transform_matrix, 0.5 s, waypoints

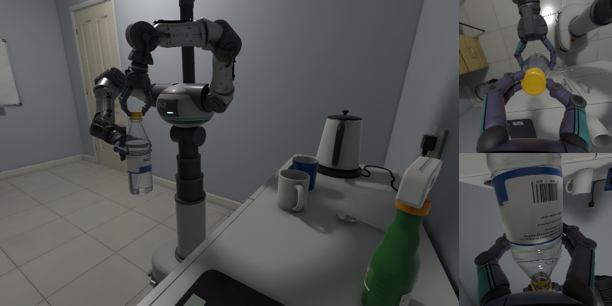R 381 166 153, 8 98 -18, -100 8 0, 53, tips 0 -33 96, 8 31 97, -8 31 97. L 376 168 250, 5 -21 -98, -95 28 -11, 22, tips 0 16 95, 8 -17 96, -8 -19 96. Camera 720 645 307, -83 -49 -29, -51 86 2
right matrix: -0.012 -0.996 0.083 0.381 -0.176 0.084 0.981 0.166 -0.984 -0.002 -0.177 0.153; gripper: 0.053; thumb: 0.000 -0.033 0.096; index: 0.008 0.031 0.097; middle: -0.008 0.031 0.097
left matrix: -0.301 -0.952 0.051 0.376 -0.936 0.284 -0.209 0.168 0.184 -0.111 -0.977 0.250; gripper: 0.022; thumb: 0.000 0.016 0.095; index: 0.008 -0.017 0.096; middle: -0.008 -0.019 0.096

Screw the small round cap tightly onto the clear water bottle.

right matrix: -0.011 -0.997 0.082 0.381 -0.176 0.083 0.981 0.166 -0.984 -0.003 -0.177 0.154; gripper: 0.038; thumb: 0.000 0.010 0.076; index: 0.008 -0.006 0.084; middle: -0.008 -0.006 0.084
left matrix: -0.956 -0.254 -0.144 0.376 -0.239 0.965 -0.111 0.170 0.167 -0.072 -0.983 0.250; gripper: 0.008; thumb: 0.000 -0.014 0.075; index: 0.008 0.011 0.081; middle: -0.008 0.010 0.081
